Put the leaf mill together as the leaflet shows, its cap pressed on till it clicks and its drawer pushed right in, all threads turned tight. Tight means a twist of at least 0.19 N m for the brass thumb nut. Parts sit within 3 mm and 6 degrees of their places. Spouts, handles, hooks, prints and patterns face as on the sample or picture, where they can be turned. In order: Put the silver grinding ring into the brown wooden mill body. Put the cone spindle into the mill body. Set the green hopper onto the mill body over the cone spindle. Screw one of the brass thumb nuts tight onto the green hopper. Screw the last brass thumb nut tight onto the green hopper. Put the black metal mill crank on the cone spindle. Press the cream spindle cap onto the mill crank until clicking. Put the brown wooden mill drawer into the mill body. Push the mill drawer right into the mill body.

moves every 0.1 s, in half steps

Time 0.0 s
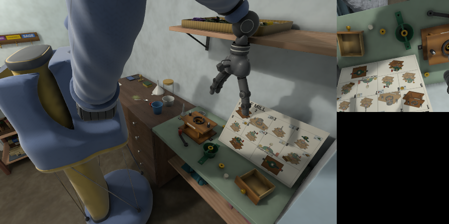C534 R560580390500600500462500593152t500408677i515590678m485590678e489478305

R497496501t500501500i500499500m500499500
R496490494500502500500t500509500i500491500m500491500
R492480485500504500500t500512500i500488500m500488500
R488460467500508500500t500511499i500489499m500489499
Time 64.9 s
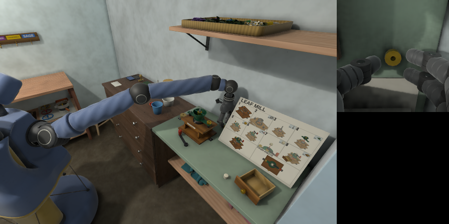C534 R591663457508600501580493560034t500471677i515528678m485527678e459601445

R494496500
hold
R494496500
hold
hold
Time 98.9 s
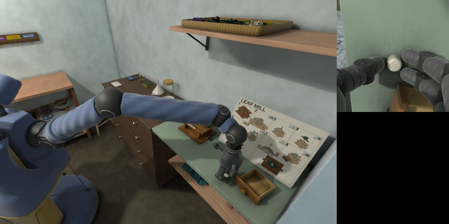C534 R565668363506600504580493560024t500476676i515522678m485523678e441578384

hold
Rt500502501i500497501m500495500
Rt500503501i500496501m500494500
Rt500504501i500495500m500494500
Rt500505500i500494500m500494500
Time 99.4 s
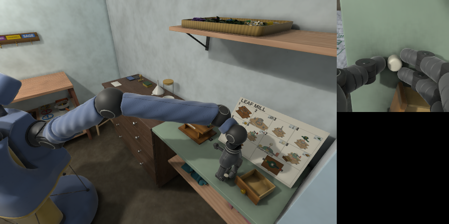C534 R565668363506600504580493560017t500479677i515519679m485518678e441578384

Rt500505500i500494500m500494500
Rt500506500i500494500m500494500
Rt500500499i500494499m500499499
Rt500507497i500495497m500494497
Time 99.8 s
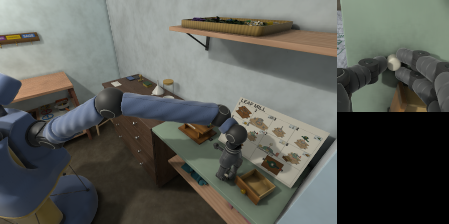C534 R565668363506600504580493560011t500481677i515514679m485515679e441578384

Rt500519492i500486494m500484493
Rt500530485i500479490m500477489
Rt500532483i500477489m500475488
Ri500477489m500475488
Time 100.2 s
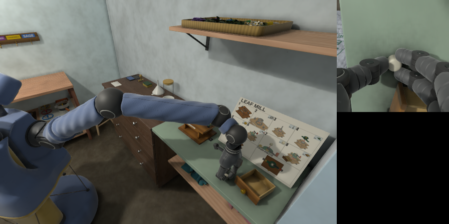C534 R565668363506600504580493560006t500484676i515512678m485513678e441579384

hold
Rt500529484
hold
R497494501
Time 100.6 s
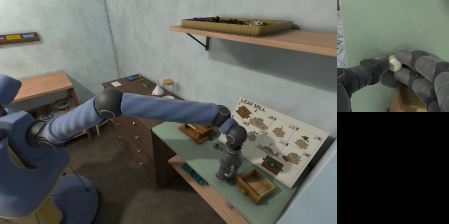C534 R565668364506600504580493560006t500484676i515512678m485513678e441578384

R497476503
R494456511
R485438535
R474430561
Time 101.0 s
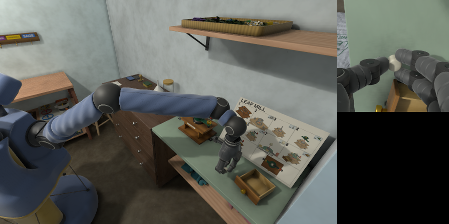C534 R564660367506600504580493560006t500484675i515512678m485513678e439574387

R468428578e477456539
R468428580
R467430582
R467430582
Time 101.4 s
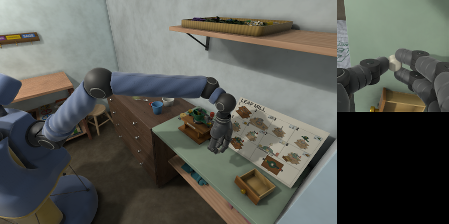C534 R557644386506600504580493560006t500484675i515512678m485513678e431562394

R467430582
R468428580
R469430583
R469432584
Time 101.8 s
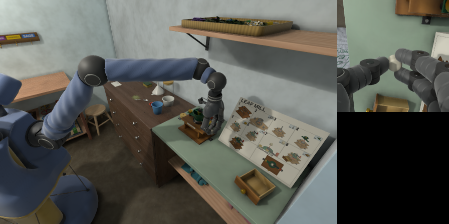C534 R550629404506600504580493560006t500484675i515512678m485513678e425553403

R472440588
R474448593
R481466597500500500500
R488482603501500498500
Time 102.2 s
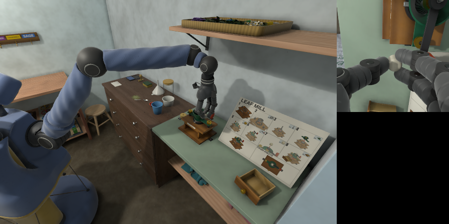C534 R546620425507600503580493560006t500484675i515512678m485513678e421548414

R491496606
R491500604e512506542
R492504596
R493504580
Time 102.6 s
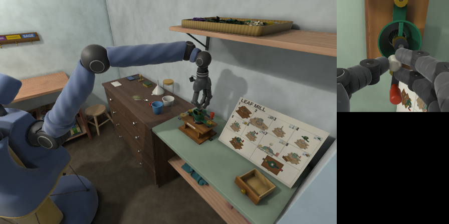C534 R545621447507600503580493560006t500484675i515512678m485513678e421547423

R496504545
hold
hold
hold
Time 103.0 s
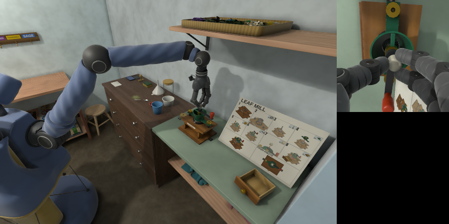C534 R545622450507600504580492560006t500484675i515512678m485513678e421548424

hold
hold
R497496497
hold
hold
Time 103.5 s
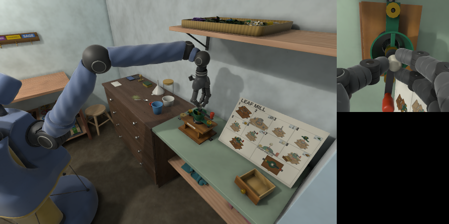C534 R545622450507600504580492560006t500484675i515512678m485513678e421548424

R497496497
Rt500529485i500476488m500474488
hold
R496498499501500498500
R496504499499500496500
R497508497
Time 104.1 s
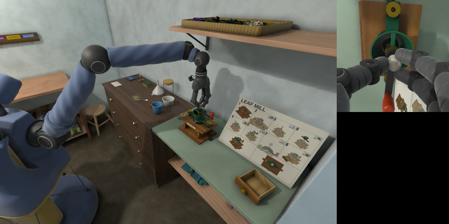C534 R545622450508600504580492560006t500484676i515512678m485513678e421547422

R497512497
R498516499
R498516499
R498516499
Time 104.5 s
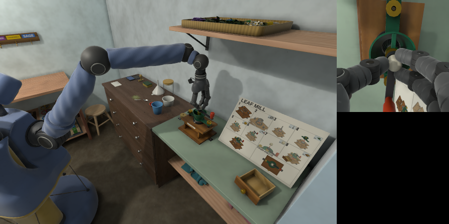C534 R545625450509600503579491560006t500484676i515512677m485513678e422548419

R496520499
R499524497500500500500
R501526498
R501526498
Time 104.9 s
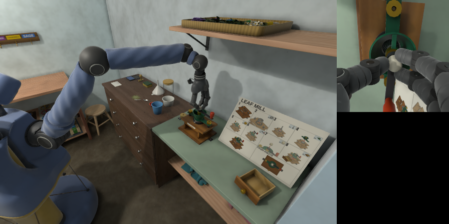C534 R545626450510599504579490560005t500484675i515512677m485513678e422548418

hold
R499524497
R499518497
R499510497
R498498499
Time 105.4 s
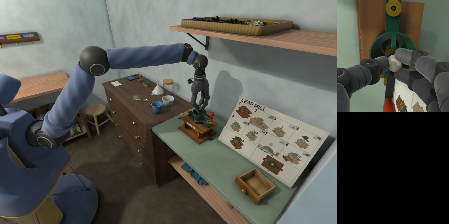C534 R545626450510599504579490560005t500484675i515512677m485513678e422549418

R496488499
R496484499
R495482496
hold
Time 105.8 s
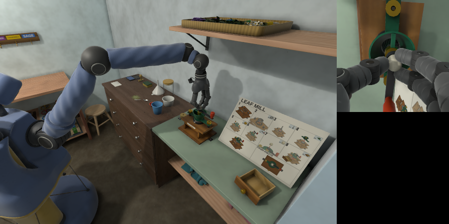C534 R545625450509600503579491560006t500484676i515512677m485513678e421548420

R496490499
hold
hold
hold
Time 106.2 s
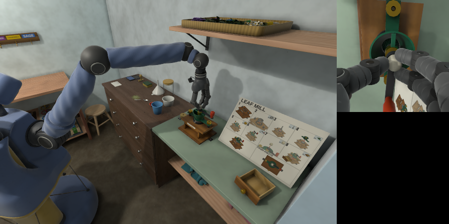C534 R545624450509600503579491560006t500484676i515512677m485513678e421548420

R496498499500498500500
R496502499500496500500
R497504497500494500500
R499504497501492498500
